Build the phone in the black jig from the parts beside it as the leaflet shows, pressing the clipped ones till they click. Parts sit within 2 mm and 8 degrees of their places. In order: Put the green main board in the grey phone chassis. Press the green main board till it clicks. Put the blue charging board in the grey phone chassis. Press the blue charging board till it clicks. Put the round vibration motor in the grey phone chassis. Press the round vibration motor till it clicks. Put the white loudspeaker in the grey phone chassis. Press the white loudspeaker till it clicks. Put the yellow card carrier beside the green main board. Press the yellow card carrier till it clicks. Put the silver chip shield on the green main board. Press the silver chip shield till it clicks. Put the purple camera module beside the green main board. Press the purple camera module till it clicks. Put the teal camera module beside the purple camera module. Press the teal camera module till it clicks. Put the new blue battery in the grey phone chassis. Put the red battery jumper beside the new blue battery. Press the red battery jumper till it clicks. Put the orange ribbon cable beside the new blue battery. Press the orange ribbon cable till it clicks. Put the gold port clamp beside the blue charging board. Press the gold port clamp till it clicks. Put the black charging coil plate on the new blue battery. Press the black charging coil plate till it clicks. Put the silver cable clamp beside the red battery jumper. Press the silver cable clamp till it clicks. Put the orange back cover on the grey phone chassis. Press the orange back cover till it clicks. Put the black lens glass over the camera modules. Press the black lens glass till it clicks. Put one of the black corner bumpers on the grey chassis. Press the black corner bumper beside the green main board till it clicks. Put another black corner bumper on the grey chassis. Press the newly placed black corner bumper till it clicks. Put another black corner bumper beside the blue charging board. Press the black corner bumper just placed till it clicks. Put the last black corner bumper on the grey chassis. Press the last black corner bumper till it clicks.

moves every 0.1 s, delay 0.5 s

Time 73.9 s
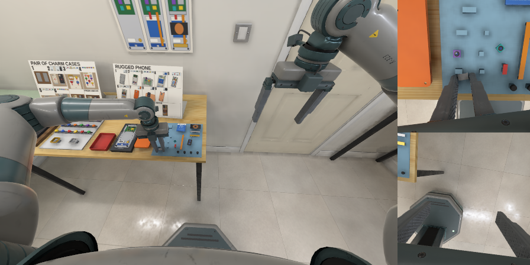C548 R565574334500600500600500494128e637544310 L452642351500600500599500511023e373559323

L499498499
L499495499
L500492499
L500489499
L499487500
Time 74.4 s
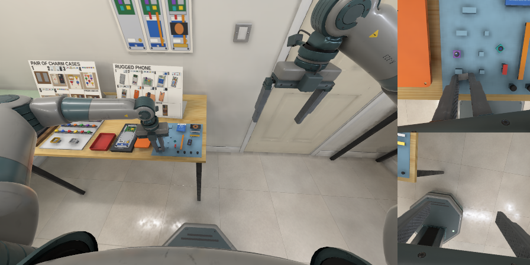C548 R565574334500600500600500494128e637544310 L452642351500600500599500511020e373559323

L493483505
L486479511500501500500
L473477520500502500500e486483489
L463478528500504500500
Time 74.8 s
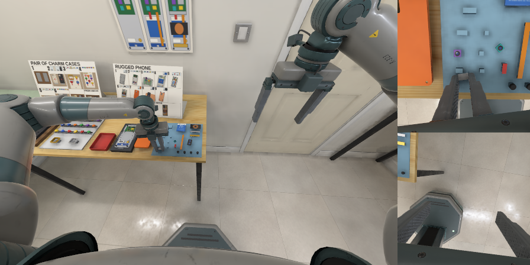C548 R565574334500600500600500494128e637544310 L452640351500600500599500511020e373558323

L455482533500504500500
L452486536500504500500
L451490537501504500500
L450492538501505500500
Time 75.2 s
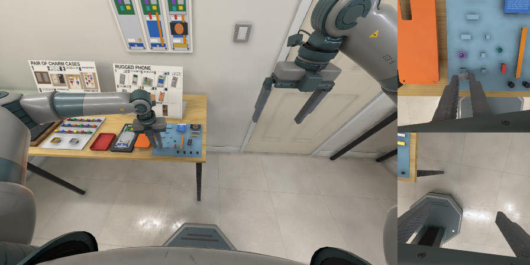C548 R565574334500600500600500494128e637544310 L448634354500600500600500510020e370554321

L450495538501505501500
L450499537501505501500
L453504535501504501500
L458510531501504501500
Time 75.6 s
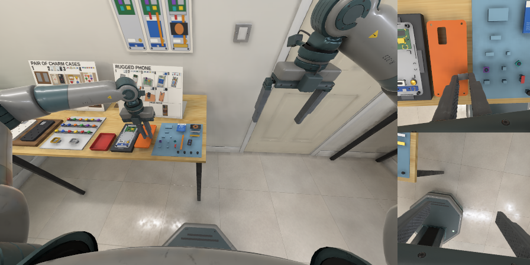C548 R565574334500600500600500494128e637544310 L432629366501600499600499505020e364551316

L468514524
L480516515501502501500
L490512507
hold
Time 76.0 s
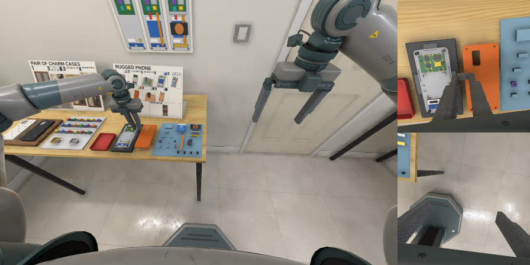C548 R565574334500600500600500494128e637544310 L416628379501600500600499499020e362551313

hold
hold
L500499499500500500500
hold
